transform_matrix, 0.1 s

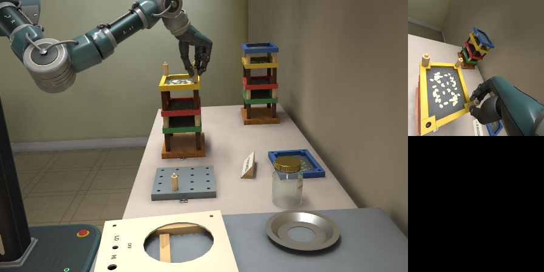R 599 -122 259, 0 1 -100, 72 69 1, 7, tips 15 36 124, 24 58 125, 6 58 124, -10 43 56, -22 42 51. Base. Camera 604 -1280 469, 1 94 -33, 100 -3 -4
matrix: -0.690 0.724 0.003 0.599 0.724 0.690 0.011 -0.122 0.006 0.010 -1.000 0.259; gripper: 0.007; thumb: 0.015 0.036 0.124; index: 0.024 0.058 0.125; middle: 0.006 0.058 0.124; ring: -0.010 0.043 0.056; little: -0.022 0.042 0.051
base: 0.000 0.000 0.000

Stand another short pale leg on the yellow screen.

matrix: -0.690 0.724 0.001 0.597 0.724 0.690 0.010 -0.123 0.006 0.008 -1.000 0.251; gripper: 0.000; thumb: 0.015 0.052 0.118; index: 0.022 0.048 0.121; middle: 0.006 0.049 0.120
